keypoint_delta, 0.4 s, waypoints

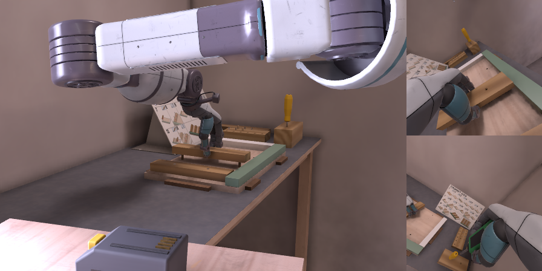R 347 -55 1679, 0 100 -1, -89 0 45, 35, tips 6 27 151, 30 78 153, 8 87 155. L 19 344 1359, 1 100 1, -44 1 -90, 44, tips 22 -44 151, 30 -108 155, 6 -109 154. Base. Camera 1259, 0 21 98, 100 0 0

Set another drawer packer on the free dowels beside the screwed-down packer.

R500498499487501507513501494t508533492i500482494m500485495 L500505500506500514493500488t503475490i499520499m500508499 B500500500
